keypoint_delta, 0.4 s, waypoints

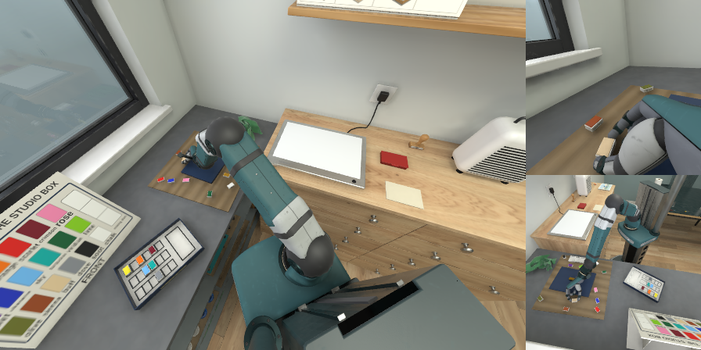R -404 689 602, -75 66 2, 3 0 100, 16, tips 16 25 125, 16 69 125, 6 43 74. Base. Camera 710, 0 81 59, 100 0 0

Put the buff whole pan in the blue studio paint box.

R500494500500500516499500484t500505499i500495500m500500497 B500500500
